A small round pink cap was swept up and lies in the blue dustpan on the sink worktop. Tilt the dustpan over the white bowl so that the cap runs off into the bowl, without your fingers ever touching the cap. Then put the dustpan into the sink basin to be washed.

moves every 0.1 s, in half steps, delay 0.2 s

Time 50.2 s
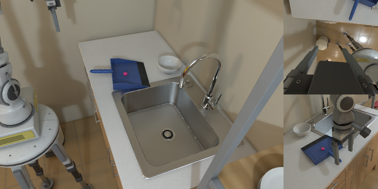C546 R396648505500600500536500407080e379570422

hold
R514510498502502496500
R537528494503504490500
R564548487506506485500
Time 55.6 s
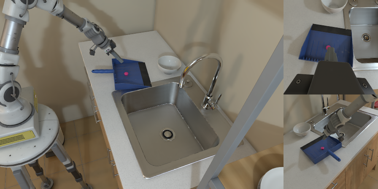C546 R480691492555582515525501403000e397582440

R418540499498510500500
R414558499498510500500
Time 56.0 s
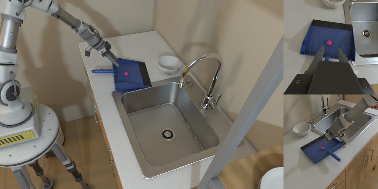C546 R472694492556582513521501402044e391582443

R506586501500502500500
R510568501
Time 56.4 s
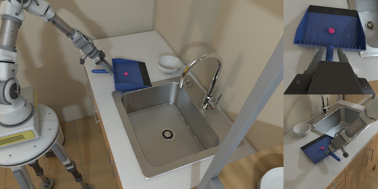C546 R465709492557581510518500402045e382592456

R500500500502500500460
R498498500502500500473
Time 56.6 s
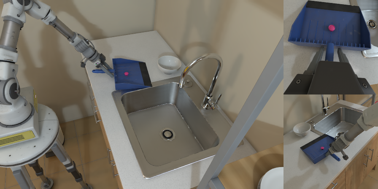C546 R466715492557582509517499402042e382597461

R500500500
hold
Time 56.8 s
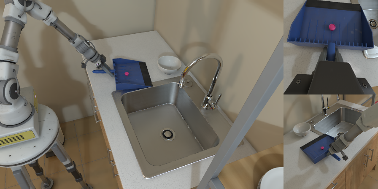C546 R466715492557582510517500402022e382597461

hold
hold
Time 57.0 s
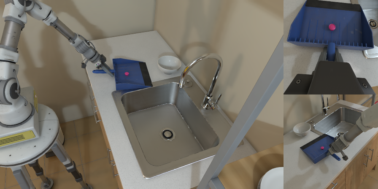C546 R466715492557582510517500402022e382597461

R500482502502500498500
R502462502502500496500
R506436501501500494500
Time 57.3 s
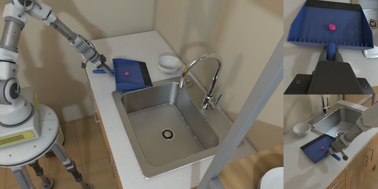C546 R466715492557582510517500402022e382597461

R510422499501498492500
R524412501501496492500
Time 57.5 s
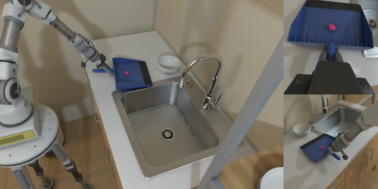C546 R466713492557582510518500402022e382595459

R538412500503494494500
R562426499500492500500
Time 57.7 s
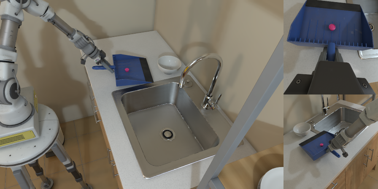C546 R467706492558580510518500402022e382590455

R579450496499490506500
R585468499499490510500
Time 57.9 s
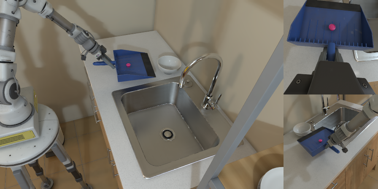C546 R470697492560579512520500402022e384586449

R577476498499490510500
R561482498499492508500
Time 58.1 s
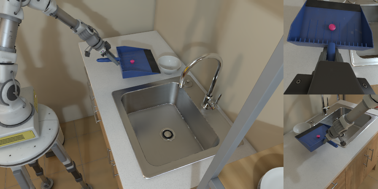C546 R476692492557581513523500403022e392583443

R547488497500494504500
R526494499500496502500
